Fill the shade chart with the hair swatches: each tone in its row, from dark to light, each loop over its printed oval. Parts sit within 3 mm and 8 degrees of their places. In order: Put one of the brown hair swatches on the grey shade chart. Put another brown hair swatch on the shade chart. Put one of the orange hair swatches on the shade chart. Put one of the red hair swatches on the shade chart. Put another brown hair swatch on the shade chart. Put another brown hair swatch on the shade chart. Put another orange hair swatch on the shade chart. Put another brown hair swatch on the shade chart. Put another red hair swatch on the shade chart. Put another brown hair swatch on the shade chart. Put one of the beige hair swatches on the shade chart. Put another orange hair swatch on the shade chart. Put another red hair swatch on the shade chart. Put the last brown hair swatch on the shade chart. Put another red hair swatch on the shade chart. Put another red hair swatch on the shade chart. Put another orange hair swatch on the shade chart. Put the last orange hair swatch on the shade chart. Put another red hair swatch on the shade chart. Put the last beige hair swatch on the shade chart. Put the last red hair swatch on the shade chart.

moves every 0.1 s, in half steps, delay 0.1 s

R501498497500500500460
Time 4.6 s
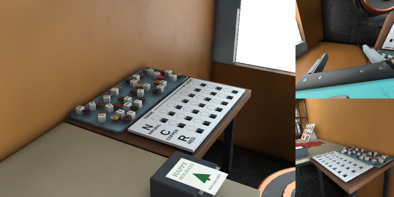C528 R588586620500600500477500403110

R496500490500500500460
R488504477500502500460
R471508454500506500460
R456512431500508500471
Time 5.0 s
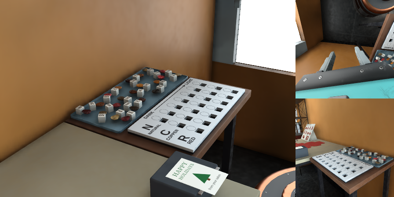C528 R586587617500600500476500403042

R440516410501510502500
R430518395501512502500
R423518388500512500500
R421516384500514500500
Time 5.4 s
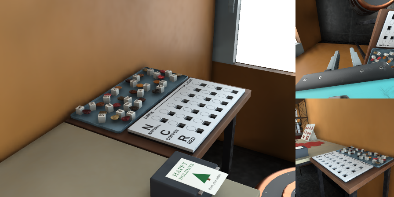C528 R575590603500600500470500404033

R420516382500514500500
R420514382499514503500
R422512381499512503500
R420510382499512503500
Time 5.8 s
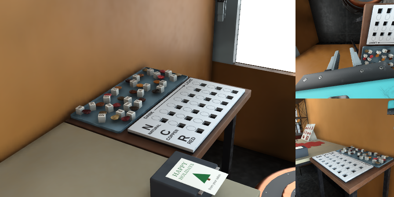C528 R562593585500600500463500407033

R420512382498512501500
R420514382500514500500
R420520382500514500500
R419524381501514502500
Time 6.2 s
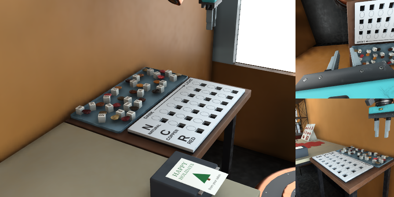C528 R550595566501600501457501410033

R420534382499514503500
R420542382498514501500
R423550388498512501500
R429554396498512501500
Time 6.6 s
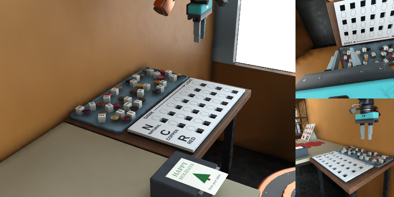C528 R537602548501600501450501413033

R443548415
R460538438499506503500
R475524461
R486512478
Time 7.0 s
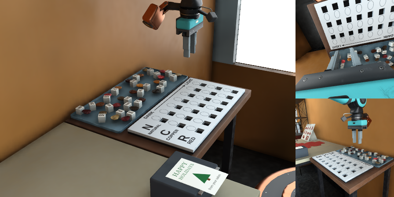C528 R529609537500600501447501415033

R494504490498502501500
hold
R501500497
hold
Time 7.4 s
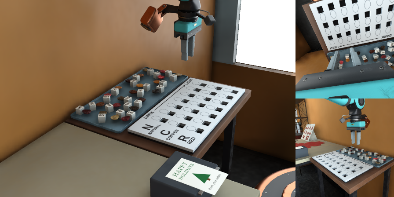C528 R528609536500600500446500416033

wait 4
R503496498
hold
hold
hold
R502498499500498500500
R496504500500488500500
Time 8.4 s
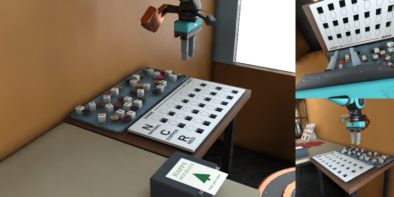C528 R528609536500600500446500416033

R487510501500476500500
R474522504500454500500
R464530507500436500500
R456534509500418500500
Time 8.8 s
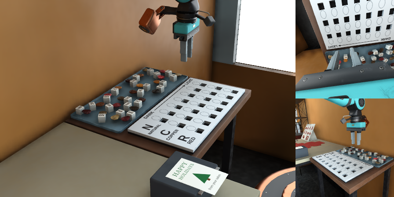C528 R526612536500600500460500408033

R450534511500408500500
R448532512500402500500
R445532511501402502500
R445540511501400502500
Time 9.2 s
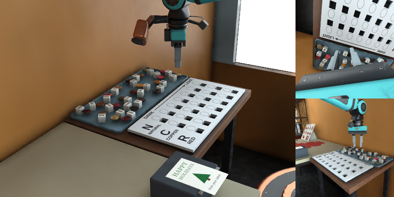C528 R518617538501600500509500400033

R445550511500402500500
R450566511500406500500
R454576510500416500500
R467570507500434500500
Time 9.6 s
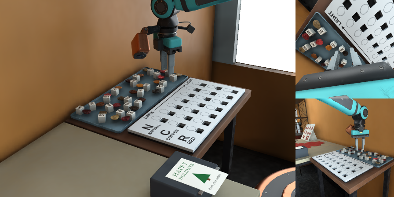C528 R509626540500600500558500419033

R476556503500454500500
R487534501500474500500
hold
hold
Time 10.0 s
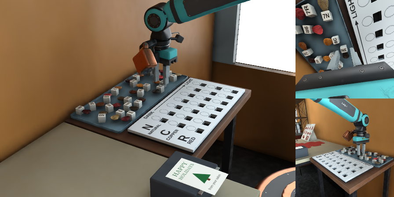C528 R505635541500600500577500436033

hold
hold
R500512500
R501524502498502501500
R501530502
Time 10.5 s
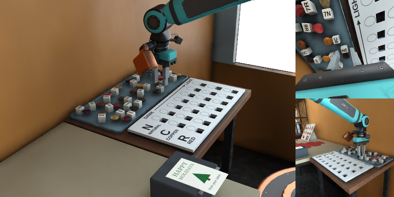C528 R505636541500600500577500436033

R500526500
R502516499
hold
hold
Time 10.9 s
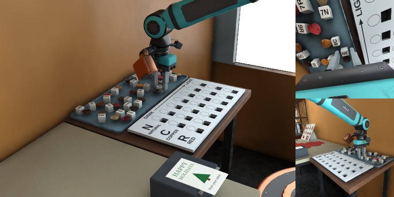C528 R505640541500600500577500436033

R502498499500500500481
hold
hold
hold
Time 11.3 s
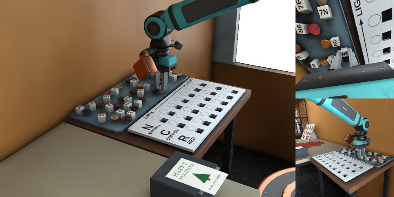C528 R505640541500600499577500436021

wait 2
R502478499500500500490
R502460496500502500500
R501444483500512500500
R502442466502524499500
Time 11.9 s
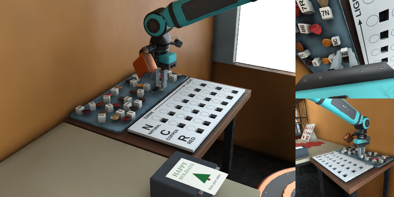C528 R505636541500600499576500435021

R501446438502546499500
R502454411501564502500
R503468389501580502500
R503484375500590500500
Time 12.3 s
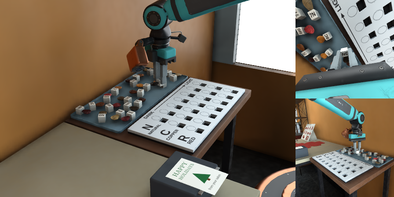C528 R505629529500600500553500415021

R501492369498596501500
R502500366498600501500
R504504365499600503500
R505512366500600500500
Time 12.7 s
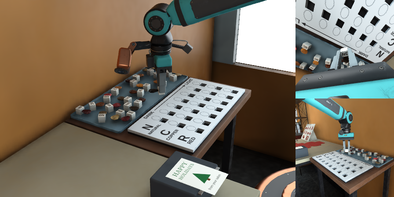C528 R505628508500600500502500400021

R503522375500592500500
R503530389498584501500
R504532414498564501500
R503532438498546501500
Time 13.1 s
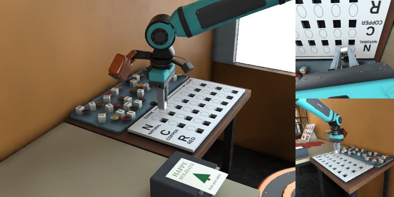C528 R505633490500600500456501410021

R502522466500528500500
R503514482
hold
R501500497
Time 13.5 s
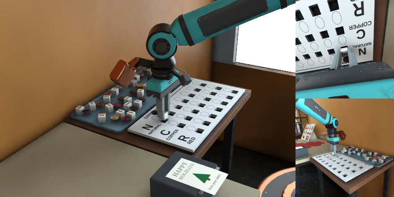C528 R505636485500600500446501416021

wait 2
R502498499
hold
R503502501498500501500
R503508501
R504516502
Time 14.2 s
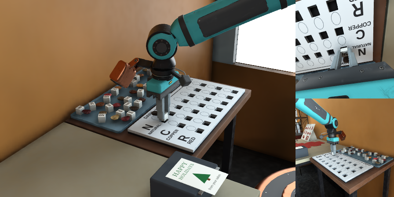C528 R505636485500600500446500416021

R503520501
R503518501
hold
hold
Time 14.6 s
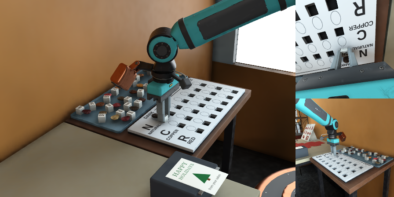C528 R505639486500600500446500416021

hold
R502498499500500500512
hold
hold
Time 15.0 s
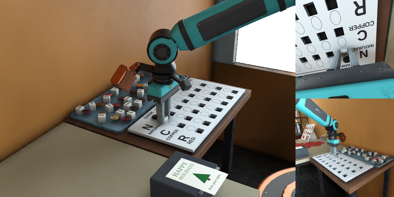C528 R505640485500600500446500416033

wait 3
R503480501
R501462502500502500500
R495446510500514500500
R487442520500530500500
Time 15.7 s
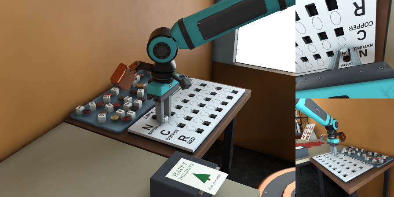C528 R505637486500600500445500416033

R473456539500558500500
R463474554500582500500
R451488569500604500500
R446496575500616500500
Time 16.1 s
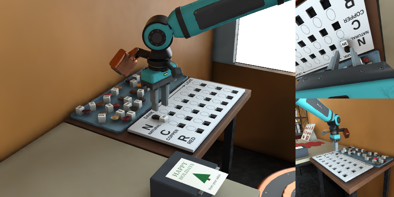C528 R501630492500600499422500438033

R442498580502622499500
R442500580502624499500
R447506577502618499500
R451514569503606501500
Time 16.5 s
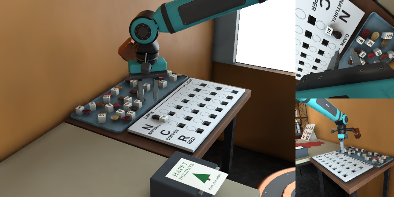C528 R492630504500600499400500500033

R463522554503582501500
R474528538502558499500
R485522521500534500500
hold
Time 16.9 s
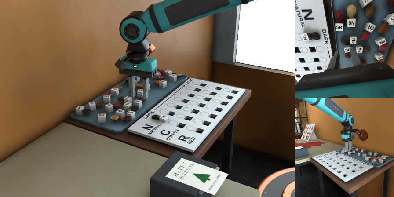C528 R486634512500600500410500543033

hold
hold
hold
R500510500500502500500
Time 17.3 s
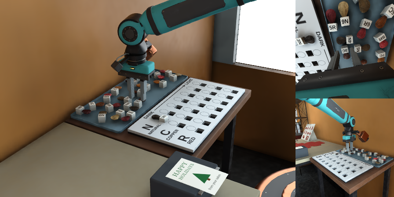C528 R485635513500600500412500547033

R500522500500504500500
R500528500
R500526500
R502518499
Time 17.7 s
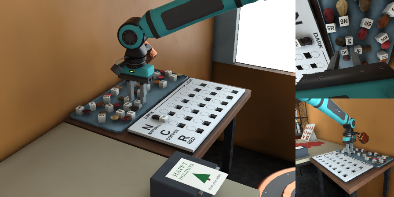C528 R485639513500600500413500548033

hold
hold
R502498499501500502481
hold
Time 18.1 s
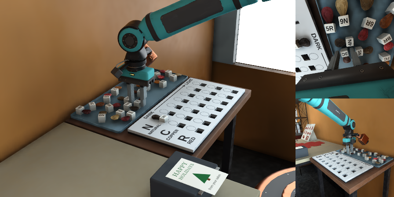C528 R485641513500600500413500548030

hold
hold
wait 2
R503478501500500500490
R503460498500498500500
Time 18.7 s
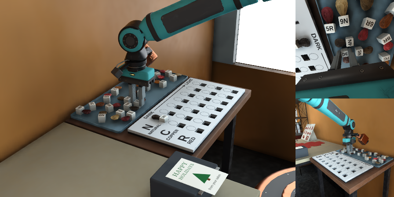C528 R485640513500600500413500548021

R513446487500486500500
R526442474500470500500
R547446451500442500500
R566454429500416500500
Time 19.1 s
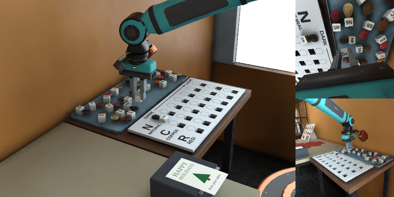C528 R488632510500600500407500536021

R583470411500396500500
R596484401500382500500
R600500396499376498500
R601510395499374498500
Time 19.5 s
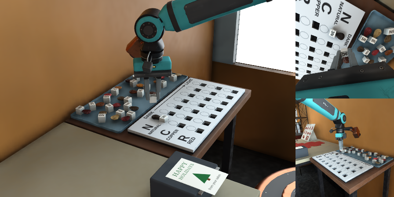C528 R501628495500600501403500476021

R594522402499382498500
R585528410497394499500
R567534431497416499500
R549534450498440501500
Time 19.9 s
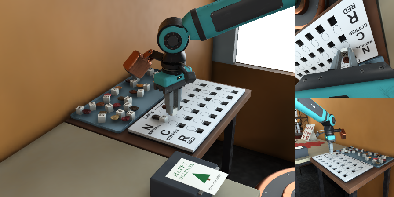C528 R515633481500600501434501425021

R529526472498464501500
hold
R507504496500494500500
hold
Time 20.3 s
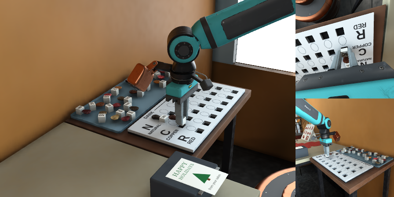C528 R519636477500600500446500416021

hold
hold
R500502500
R500508500
R500516500
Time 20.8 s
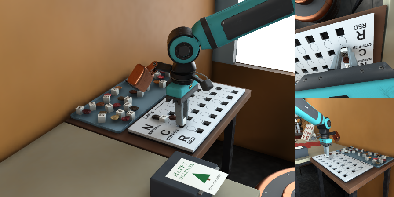C528 R518637477500600500446500416021

R503522501
R503518501
R503512501500500500512
hold
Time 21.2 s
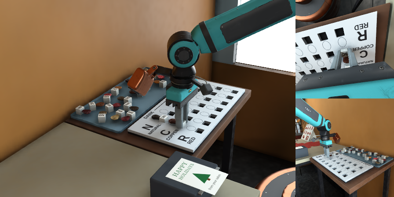C528 R518640477500600500446500416027

hold
hold
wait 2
R502480499
R501460502
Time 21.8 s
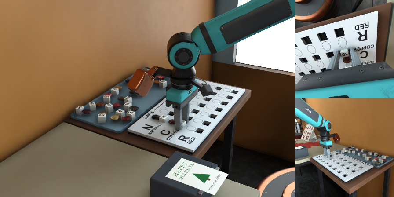C528 R518640477500600500446500416033

R499446517
R498442537500502500500
R491456568500504500500
R488472596500506500500
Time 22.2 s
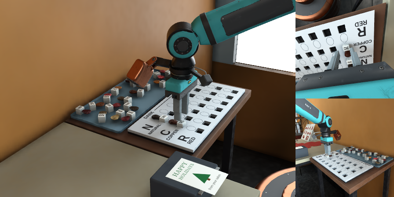C528 R518632482500600500445500416033

R483486622500506500500
R483494637500506500500
R481498645500508500500
R482498649502508499500
